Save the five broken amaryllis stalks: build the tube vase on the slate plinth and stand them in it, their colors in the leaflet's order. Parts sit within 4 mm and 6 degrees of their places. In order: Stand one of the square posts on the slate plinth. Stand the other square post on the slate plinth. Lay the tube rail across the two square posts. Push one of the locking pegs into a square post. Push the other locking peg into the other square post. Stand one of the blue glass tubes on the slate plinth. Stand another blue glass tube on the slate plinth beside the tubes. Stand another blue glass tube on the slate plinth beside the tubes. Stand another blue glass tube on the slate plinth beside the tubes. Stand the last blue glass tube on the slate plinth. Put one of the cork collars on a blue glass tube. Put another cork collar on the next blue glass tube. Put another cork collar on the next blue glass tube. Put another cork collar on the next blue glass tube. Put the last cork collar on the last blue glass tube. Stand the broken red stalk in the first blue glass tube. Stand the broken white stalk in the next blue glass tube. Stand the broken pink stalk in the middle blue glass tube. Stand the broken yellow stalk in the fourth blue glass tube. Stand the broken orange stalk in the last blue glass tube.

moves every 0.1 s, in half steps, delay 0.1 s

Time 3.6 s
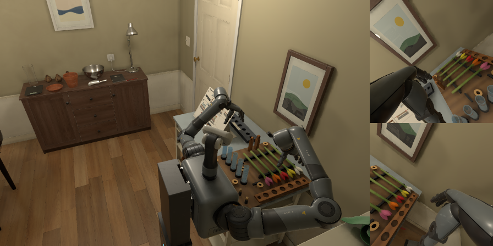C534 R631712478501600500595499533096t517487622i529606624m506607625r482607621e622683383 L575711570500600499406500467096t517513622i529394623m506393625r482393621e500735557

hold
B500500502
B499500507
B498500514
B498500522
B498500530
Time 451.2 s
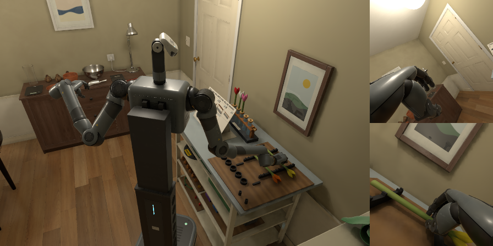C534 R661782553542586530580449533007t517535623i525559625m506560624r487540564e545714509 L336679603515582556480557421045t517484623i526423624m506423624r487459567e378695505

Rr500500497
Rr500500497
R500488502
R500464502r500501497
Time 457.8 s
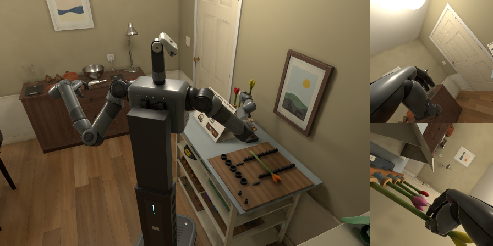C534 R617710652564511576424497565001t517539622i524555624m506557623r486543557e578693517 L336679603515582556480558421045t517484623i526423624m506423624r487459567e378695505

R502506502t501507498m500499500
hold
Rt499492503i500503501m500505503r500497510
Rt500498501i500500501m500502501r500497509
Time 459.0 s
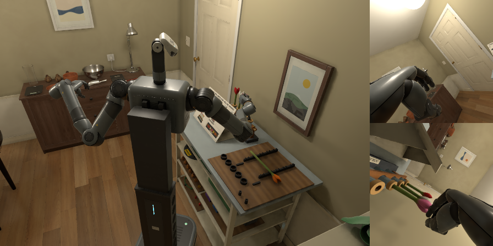C534 R618714652565511576424497565002t517537623i524556625m506557624r487540566e577694517 L336679603515582556480557421045t517484623i526423624m506423624r487459567e378695505

Rt500498500i500502500m500502500
R491490489t500492500i501508500m500507500
R482478476t500488500i501512500m500512500
R500476474495508506500
R532478483489518513500
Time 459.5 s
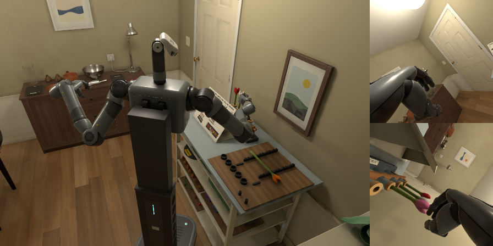C534 R616712650564511576424497565015t517531624i525563624m506563624r487540566e577694514 L337679603515582555480557421045t517484623i526423624m506423624r487459567e378695505

R557484495484522519500
R568492504482522520500
R570498506482522520500
R566498504482522520500
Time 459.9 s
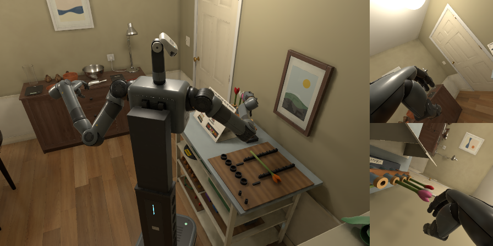C534 R626709648572527564435496576027t517525623i525569625m506569624r487540566e581689515 L336679603515582556480558421045t517484623i526423624m506423624r487459567e378695505

R560496500482522522500
R555494495482522524500
R547494492481520526500
R541494494483518527500
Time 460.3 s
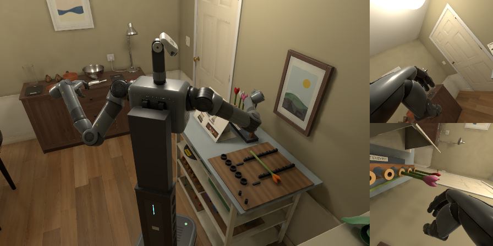C534 R640710648575547547449497586027t517525623i525569625m506569624r487540566e587679522 L336679603515582556480557421045t517484623i526423624m506423624r487459567e378695505

R535494493483516527500
R529496491483514529500
R523494490483512531500
R515494489485510531500
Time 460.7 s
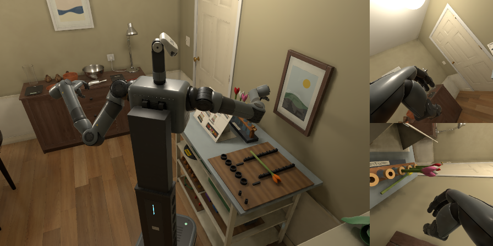C534 R647709645568567531460498592027t517525623i525569625m506569624r487540566e592668527 L336679603515582556480557421045t517484623i526423624m506423624r487459567e378695505

R505496490487508533500
R501498490487508533500
R497514492489506529500
R495534493492504525500
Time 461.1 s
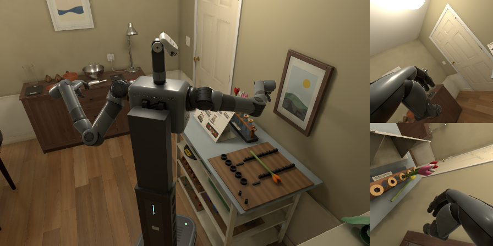C534 R649709643552583519467499594027t517525623i525569625m506569624r487540566e592663534 L336679603515582556480557421045t517484623i526423624m506423624r487459567e378695505

R496542496494502518500
R500538498
R500526498498500502500
hold
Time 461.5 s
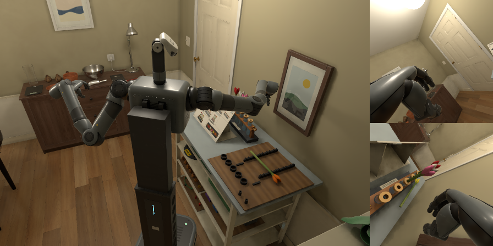C534 R648717642541590514468499595027t517525623i525569625m506569624r487540566e591665538 L336679603515582556480557421045t517484623i526423624m506423624r487459567e378695505

hold
hold
R500500500
hold
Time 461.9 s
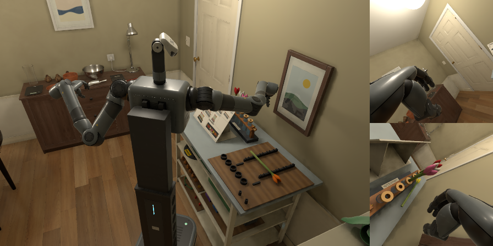C534 R648719642540590514468500595027t517525623i525569625m506569624r487540566e591665539 L336679603515582556480557421045t517484623i526423624m506423624r487459567e378695505

hold
Rt500499500i500501500
Rt500493501i501508502m500493496
Rt500480502i502521503m500480481
Rt500469500i503527501m500477466
Rt500469497i503527497m500484462
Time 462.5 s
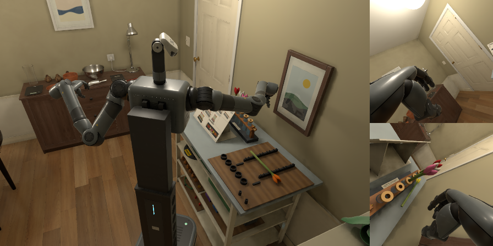C534 R648719642540590514468500595039t517513625i527583628m506555613r487540566e591666539 L336679603515582556480557421045t517484623i526423624m506423624r487459567e378695505

Ri502517496m500494471
Rm500498484
Rm500499493
Rm500500497
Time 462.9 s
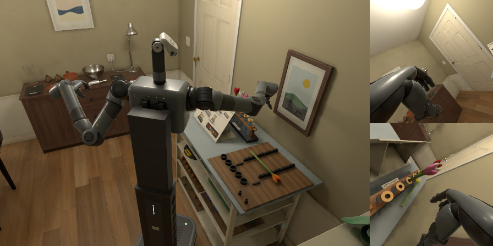C534 R648719642540590514468500595070t517488622i529605624m506544577r487540566e591666539 L336679603515582556480557421045t517484623i526423624m506423624r487459567e378695505

R500498498500502500500t500508502i499494502
R498494480500506500500t500514502i499488502
R496490457500512500500t500517501i499485501
R492482431500522500500t500513500
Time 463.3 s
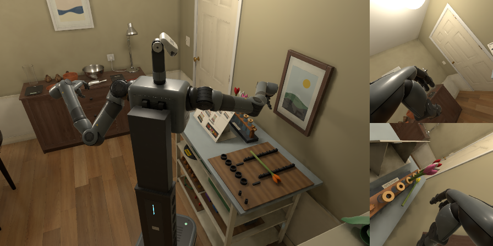C534 R648718639541590512471500596056t517497624i528596626m506544575r487540566e591665536 L336679603515582555480557421045t517484623i526423624m506423624r487459567e378695505

R490476411500528500500t500511500i499492499
R487474398500530500500t500512500i499490500
R487474400500532500500t500515500i499488500
R487478418500528500500i499488500
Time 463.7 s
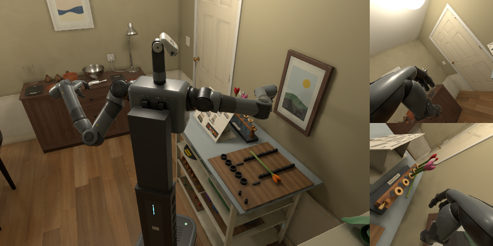C534 R645713619543590504491500600034t517512624i527583625m506544575r487540566e595656515 L337679603515582556480557421045t517484623i526423624m506423624r487459567e378695505

R492482437500522500500t500508500i499488500
R495486445500518500500t500506500i499489500
R493488447500518502500t500505500i500494500e487450463
R487486441500520502500t500502500i500496500e485500446
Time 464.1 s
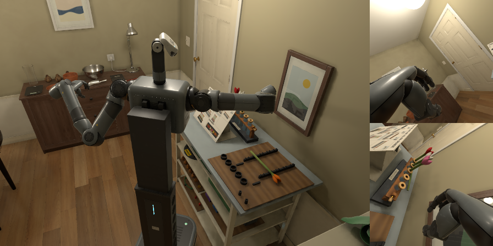C534 R643709605543590498507499600016t517523624i525569625m506544575r487540566e593641502 L336679603515582556480557421045t517484623i526423624m506423624r487459567e378695505

R490482433498522500500i500497500e482534434
R493480421498524500500t500504499i499493498m500500499r500500499e477546426
R490478411498528500500t500501500i500500499m500499500r500500501
R489476401498532500500t500501500i500502500m500499500
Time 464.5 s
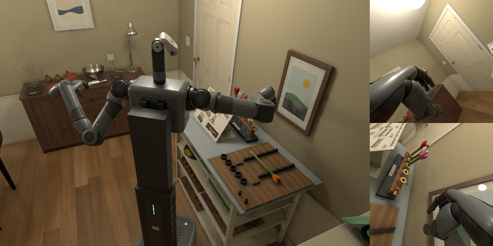C534 R641705590541591491524499597011t517526623i525563624m506544575r487540566e589644489 L336679603515582556480557421045t517484623i526423624m506423624r487459567e379695505

R489472399498534500500m500500501r500500501e451554423
R487474398498534500500e448566437
R487476398498534502500e443568444
R487478402498532502500e442568456
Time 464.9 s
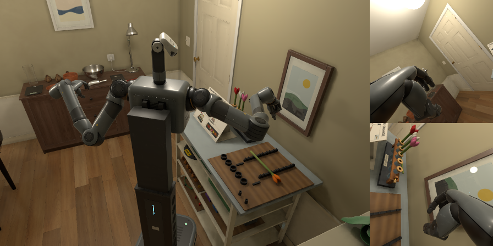C534 R638699568538590482547498588012t517526624i525567625m506544575r487540567e579657472 L336679603515582556480557421045t517484623i526423624m506423624r487459567e378695505

R488480409496528502500e447556465
R489482421496524502500e454550478
R491488441498518502500e465542489
R493494465498512502500
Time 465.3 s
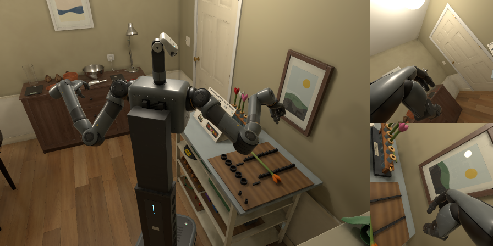C534 R636694549534591474563499577012t517526624i525567625m506544575r487540567e567669464 L336679603515582556480557421045t517484623i526423624m506423624r487459567e378695505

R497500484
R500502496498502500500
hold
hold
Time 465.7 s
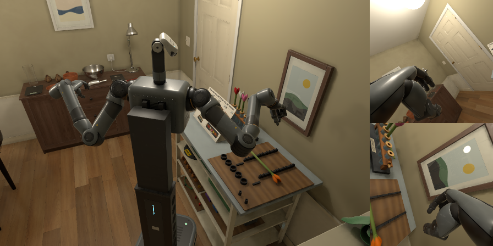C534 R636694545533590472566499575012t517526624i525567625m506544575r487540567e564672463 L336679603515582556480557421045t517484623i526423624m506423624r487459567e378695505

hold
hold
R498500502
hold
hold
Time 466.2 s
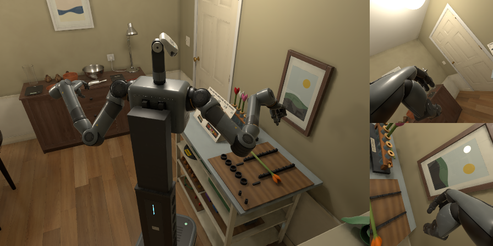C534 R635694545533590472566499575012t517526624i525567625m506544575r487540567e564672463 L336679603515582556480557421045t517484623i526423624m506423624r487459567e378695505

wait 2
R506498501500500498500
R516492499503498494500
R526486500503496486500
R538480500502496480500
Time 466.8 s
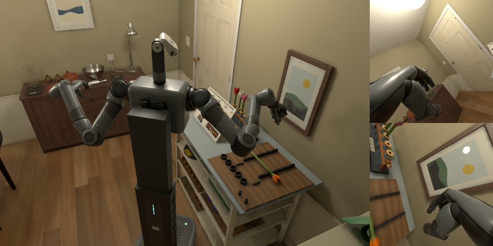C534 R637693546534590473566498575012t517526624i525567625m506544575r487540567e564672463 L336679603515582556480557421045t517484623i526423624m506423624r487459567e378695505

R551472497502494474500
R559462495501492468500
R565456492500492462500e493518505
R569448490496490455500e493522507
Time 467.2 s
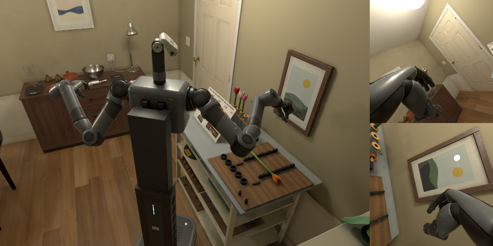C534 R648686545551582475561485578012t517526624i525567625m506544575r487540567e564673463 L336679603515582556480557421045t517484623i526423624m506423624r487459567e378695505

R569442488491486449500e493518505
R568436486485484444500e492518503
R562434486479482440500
R553436487472482439500
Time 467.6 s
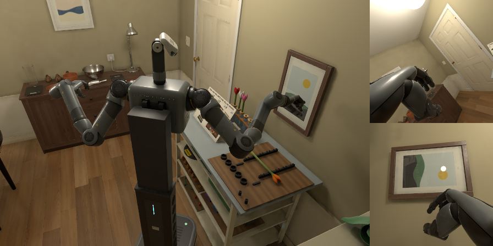C534 R664673543579557477545471584012t517526624i525567625m506544575r487540567e563676465 L336679603515582556480557421045t517484623i526423624m506423624r487459567e378695505

R543444492464480438500
R532454499454478437500
R521468508446474437500
R510482519439472440500
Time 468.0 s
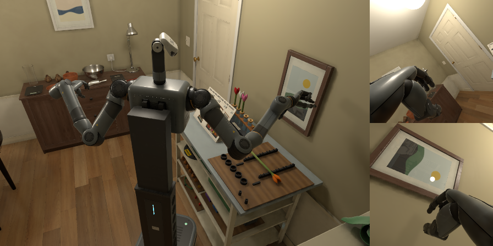C534 R674659541598510481520481596012t517526624i525567625m506544575r487540567e562680466 L336679603515582556480557421045t517484623i526423624m506423624r487459567e378695505

R499492530435468444500
R489496537433464448500
R478496540431462447500e504500502
R468490539427460443500e508498505
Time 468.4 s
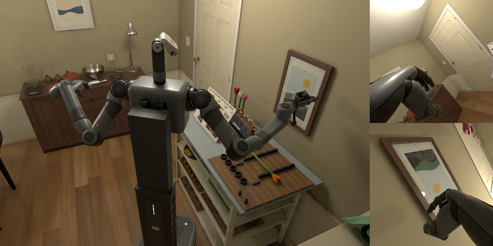C534 R674655548593466510498524597012t517526624i525567625m506544575r487540567e561684468 L336679603515582556480557421045t517484623i526423624m506423624r487459567e378695505

R465488531416462432500e512492503
R468486521405466417500e516486501
R475492506402470409500e516486501
R485502493404474411500e516484503
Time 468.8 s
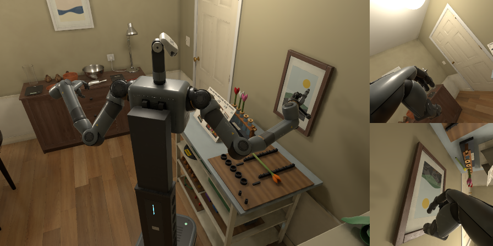C534 R665652556560448560503577563012t517526624i525567625m506544575r487540567e563682469 L336679603515582556480557421045t517484623i526423624m506423624r487459567e378695505

R494514479405476417500e516484503
R501522468407478425500e514484501
R508530455410478433500e514486501
R511534443413476444500e512486501
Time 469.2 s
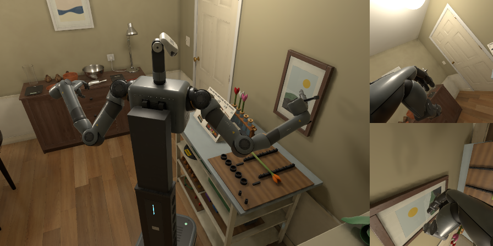C534 R662657554520481596552585506012t517526624i525567625m506544575r487540567e566679470 L336679603515582556480557421045t517484623i526423624m506423624r487459567e378695505

R514534435418478454500e512486501
R515534427423478465500e510486501
R513534421426480473500e510488503
R510528419432482480500e508490503
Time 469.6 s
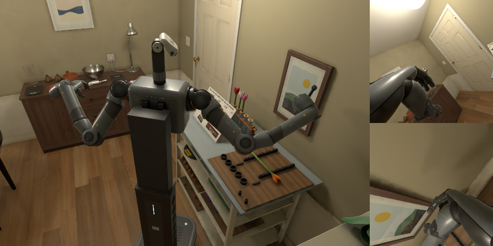C534 R665666539506537593580554473012t517526624i525567625m506544575r487540567e568677470 L336679603515582556480557421045t517484623i526423624m506423624r487459567e378695505

R507524420439482486500e508490501
R503520424446484493500e508490501
R501516430454486498500e506490501
R500510438460488500500e506490501
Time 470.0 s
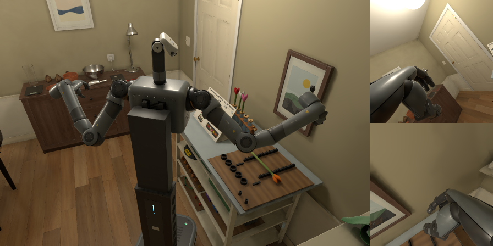C534 R666673521502574568589530465012t517526624i525567625m506544575r487540567e570675470 L336679603515582556480557421045t517484623i526423624m506423624r487459567e378695505

R497508445468490501500e506494501
R496506455474492502500e504496500
R495504465480494502500e502496500
R496502478486496503500e502496500
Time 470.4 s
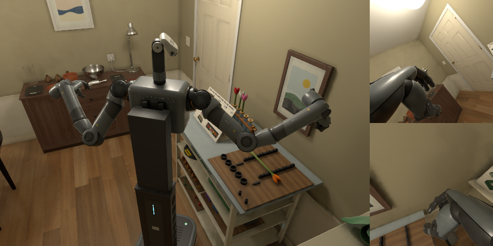C534 R665676507497588547592522466012t517526624i525567625m506544575r487540567e571674470 L336679603515582556480557421045t517484623i526423624m506423624r487459567e378695505

R497502488
R500500496
hold
hold
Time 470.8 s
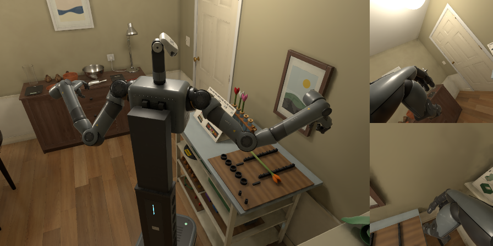C534 R665676504495591542592521466012t517526624i525567625m506544575r487540567e571673470 L336679603515582556480557421045t517484623i526423624m506423624r487459567e378695505

hold
B500500506
B500500520
R500500502 B500500539
R500500504 L498500498 B500500555
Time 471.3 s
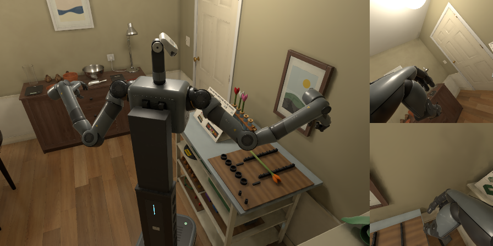C534 R665676511493591542593521470012t517526624i525567625m506544575r487540567e572673472 L334679598513582556482557420045t517484623i526423624m506423624r487459567e379695503

R499500506 B500500562
B500500560
B500500550
B500500534
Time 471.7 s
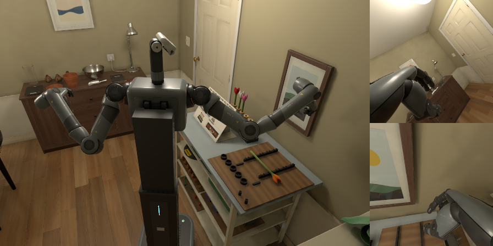C534 R663676547486591540597521486012t517526624i525567625m506544575r487540567e578673492 L321679574503582557497557418045t517484623i526423624m506423624r487459567e382695489

L500500500 B501500516
R501500496 B505500511
R501500496 L501500503 B514500523
R500500504 L500500504 B524501543
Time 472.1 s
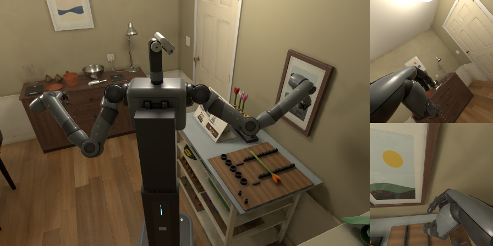C534 R661676559484591539597521492012t517526624i525567625m506544575r487540567e579673500 L318679566499582558502558418045t517484623i526423624m506423624r487459567e384695484

L498502510 B531502558
R496500520 B534502564
B533502559
B528501548
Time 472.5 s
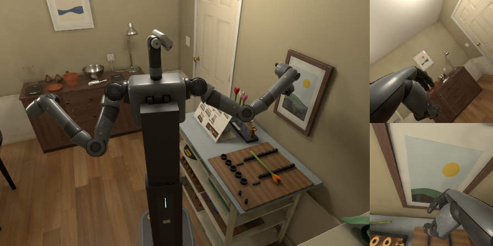C534 R650677606477591535597521509012t517526624i525567625m506544575r487540567e579673530 L310679556490582556515557419045t517484623i526423624m506423624r487459567e389695484

B519501532
R504498483 L502498487 B508500513
R507500483 L504496491
R506500487
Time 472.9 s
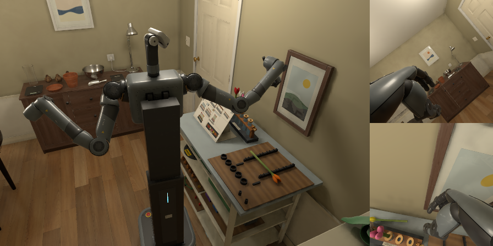C534 R640676628475591533596521517012t517526624i525567625m506544575r487540567e576673551 L306680549485582555522557421045t517484623i526423624m506423624r487459567e392695485

hold
hold
hold
hold
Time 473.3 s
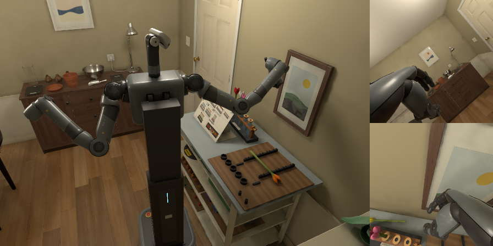C534 R642676626475591534596521516012t517526624i525567625m506544575r487540567e577673550 L307679549485582556521557421045t517484623i526423624m506423624r487459567e392695485

hold
hold
hold
hold
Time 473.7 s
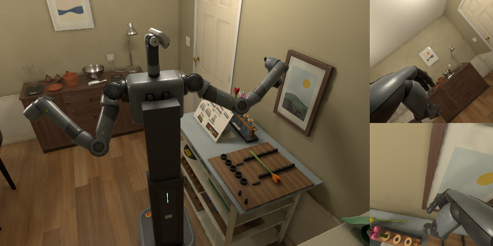C534 R642676626475591534596521516012t517526624i525567625m506544575r487540567e577673550 L307679549485582556521558421045t517484623i526423624m506423624r487459567e392695485

R498504503 L498506503
R499512502e500512500 L499514502e500512500
R500522500e500524500 L500522500e500524500
R501530498e502532501 L501528498e498532499
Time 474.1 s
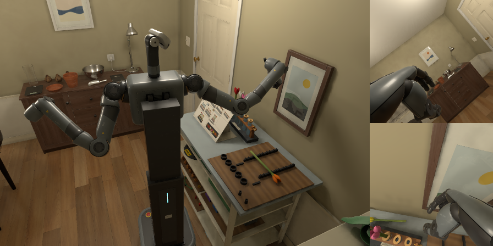C534 R641678626475591534596521516012t517526624i525567625m506544575r487540567e576674550 L307681550485582555522557421045t517484623i526423624m506423624r487459567e392696485

R501536498e500538500 L501534498e498538499
R500544500e500544500 L500544500e500542500
R499550502e498546499 L499552502e503546502
R499552502e497546498 L499552502e503546502
